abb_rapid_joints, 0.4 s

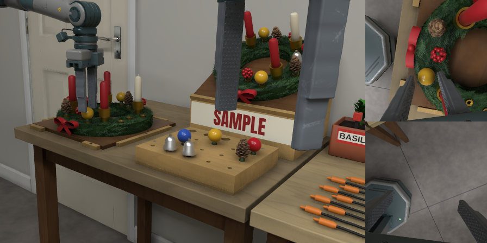R joints -19 125 26 120 -60 77 -140, 456 -393 269, 0 0 -100, 0 -100 0, 128. L joints 131 76 -137 133 -88 79 14, 408 407 98, 0 0 -100, 62 78 0, 46. Torso joints 613. Base. Camera 244 -697 358, 38 89 -26, 92 -38 4
T_ROB_R: MoveAbsJ [-19.1,124.6,25.9,119.8,-59.9,76.8,-140.1], vmax, fine, tool0;
T_ROB_R: g_MoveTo 128.0;
T_ROB_L: MoveAbsJ [131.4,76.2,-137.5,133.0,-88.1,78.5,14.1], vmax, fine, tool0;
T_ROB_L: g_MoveTo 46.0;
Set_torso [612.9];
Set_base [0.0,0.0,0.0];

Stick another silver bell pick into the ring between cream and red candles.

T_ROB_R: MoveAbsJ [-19.2,124.5,25.9,119.9,-60.0,76.7,-140.1], vmax, fine, tool0;
T_ROB_L: MoveAbsJ [132.5,74.4,-118.8,130.2,-74.0,92.5,13.3], vmax, fine, tool0;
T_ROB_L: g_MoveTo 43.0;
Set_base [0.0,0.1,0.0];
